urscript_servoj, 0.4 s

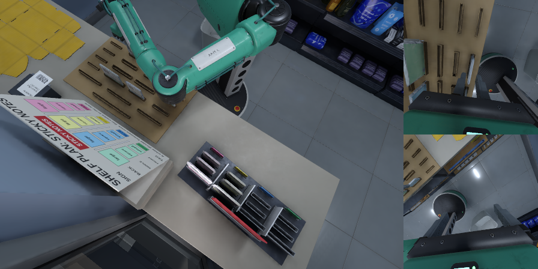R joints 153 82 -118 119 -65 115 -139, 377 -441 339, 0 1 -100, 0 -100 -1, 110. L joints 82 6 -83 99 83 -97 27, 482 -95 100, 0 0 -100, -90 -43 0, 24. Torso joints 583. Base. Camera 591 595 795, -23 -24 -94, -86 51 8
servoj([2.6650, 1.4296, -2.0611, 2.0844, -1.1299, 2.0076, -2.4243]) # right
rq_move(0) # right
servoj([1.4257, 0.1131, -1.4512, 1.7195, 1.4401, -1.6908, 0.4630]) # left
rq_move(200) # left
set_torso([0.583])
set_base([0.000, 0.000, 0.0000])

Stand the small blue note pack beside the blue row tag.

servoj([1.3671, 0.1196, -1.4994, 1.7129, 1.3740, -1.6420, 0.4523]) # left
set_base([0.000, 0.000, 0.0001])
